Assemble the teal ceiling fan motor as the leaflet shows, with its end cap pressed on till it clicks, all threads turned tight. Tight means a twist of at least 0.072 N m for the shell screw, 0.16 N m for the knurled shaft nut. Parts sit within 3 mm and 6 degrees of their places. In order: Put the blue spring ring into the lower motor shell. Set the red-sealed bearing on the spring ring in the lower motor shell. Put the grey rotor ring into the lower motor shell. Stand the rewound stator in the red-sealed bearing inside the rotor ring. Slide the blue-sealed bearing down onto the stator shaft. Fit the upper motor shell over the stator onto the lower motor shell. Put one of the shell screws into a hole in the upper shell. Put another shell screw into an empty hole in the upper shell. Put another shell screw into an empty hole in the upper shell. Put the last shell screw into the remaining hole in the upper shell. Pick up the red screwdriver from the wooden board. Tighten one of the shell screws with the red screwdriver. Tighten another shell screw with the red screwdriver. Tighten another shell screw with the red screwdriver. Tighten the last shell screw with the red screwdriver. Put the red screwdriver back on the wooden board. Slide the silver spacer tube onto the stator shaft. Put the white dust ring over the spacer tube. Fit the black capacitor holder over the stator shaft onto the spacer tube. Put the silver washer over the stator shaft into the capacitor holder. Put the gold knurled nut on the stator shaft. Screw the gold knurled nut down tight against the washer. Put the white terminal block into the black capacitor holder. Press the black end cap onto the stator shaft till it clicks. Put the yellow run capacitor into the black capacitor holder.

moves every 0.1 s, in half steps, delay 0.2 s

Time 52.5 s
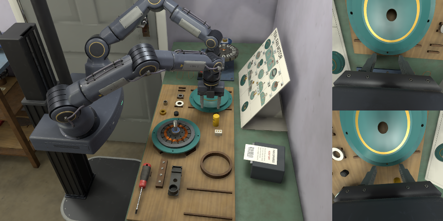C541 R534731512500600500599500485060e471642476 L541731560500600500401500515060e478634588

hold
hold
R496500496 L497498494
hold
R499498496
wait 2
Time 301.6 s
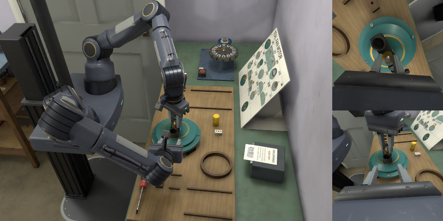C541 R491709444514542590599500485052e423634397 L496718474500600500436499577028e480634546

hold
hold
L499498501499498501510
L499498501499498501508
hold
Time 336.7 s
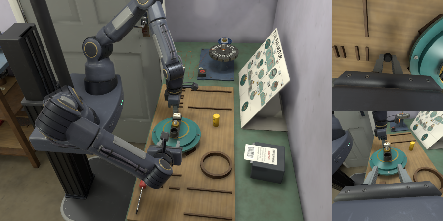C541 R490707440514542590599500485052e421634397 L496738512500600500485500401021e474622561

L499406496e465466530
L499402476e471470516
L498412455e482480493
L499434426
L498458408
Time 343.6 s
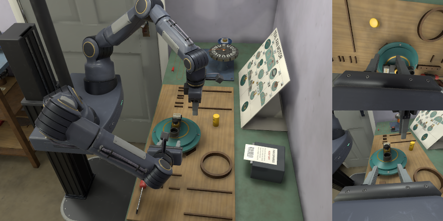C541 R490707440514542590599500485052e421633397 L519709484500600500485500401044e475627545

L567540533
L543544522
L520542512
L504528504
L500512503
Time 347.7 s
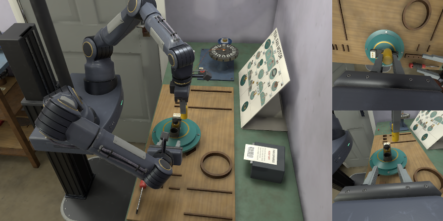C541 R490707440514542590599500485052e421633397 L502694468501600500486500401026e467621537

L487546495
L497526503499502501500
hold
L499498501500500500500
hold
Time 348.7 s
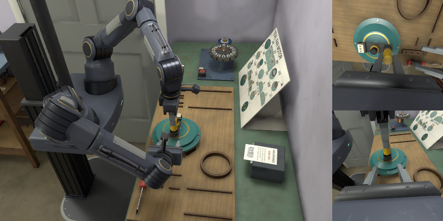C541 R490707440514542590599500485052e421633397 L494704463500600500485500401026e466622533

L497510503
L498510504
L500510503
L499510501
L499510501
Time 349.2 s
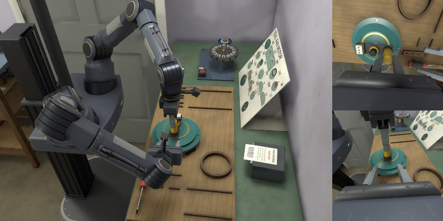C541 R490707440514542590599500485052e421633397 L494707463500600500485500401026e467623532

L497510503
L497510503
L497508503
hold
hold
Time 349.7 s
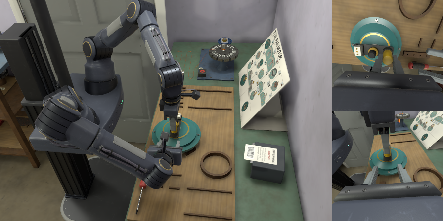C541 R490707440514542590599500485052e421633397 L494710463500600500485500401026e467624532

hold
L499498501500500500510
L499498501500500500508
hold
hold
hold
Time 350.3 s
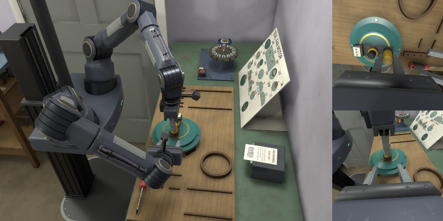C541 R490707440514542590599500485052e421633397 L494711463500600500485500401028e467625532

hold
L497488503
L497466503
L497442511499500499537
L498426530
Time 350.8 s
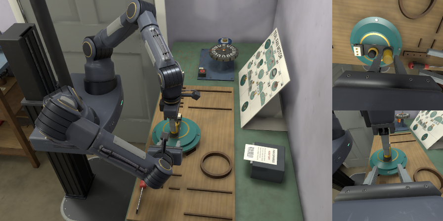C541 R490707440514542590599500485052e421633397 L494709463500600500485500401034e467624532

L499432557500500500500e492464555
L498458582
L498480602
L495490607
L496492606
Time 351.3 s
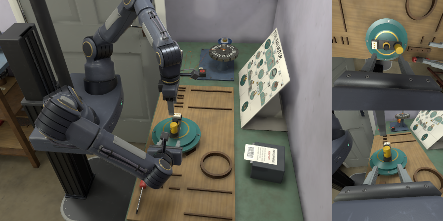C541 R490707440514542590599500485052e421633397 L494695476500600500485500401066e464616543

L496494603
L498494607
L496494606
L496494603
L495494593
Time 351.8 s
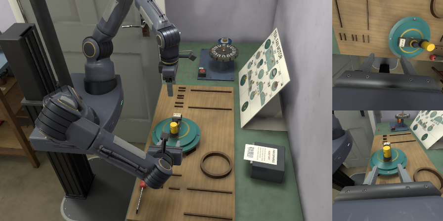C541 R490707440514542590599500485052e421633396 L493694503500600499485499401071e457607565

L497494578
L497496561
L498498541
L497498520
L498498507
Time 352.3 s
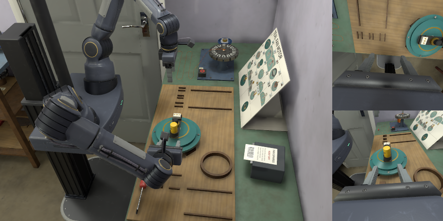C541 R490707440514542590599500485052e421634396 L493693523500600500485500401071e448602579

hold
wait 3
L497500500
hold
hold
L499498501
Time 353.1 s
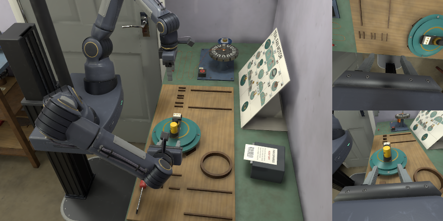C541 R490707440514542590599500485052e421634396 L493693525500600500485500401071e447602580

hold
hold
hold
hold
hold
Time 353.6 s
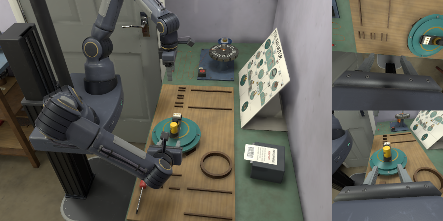C541 R490707440514542590599500485052e421634396 L493693525500600500485500401071e447602580

hold
hold
hold
hold
hold
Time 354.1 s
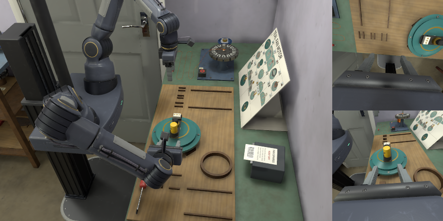C541 R490707440514542590599500485052e421634396 L493693525500600500485500401071e447602580

done
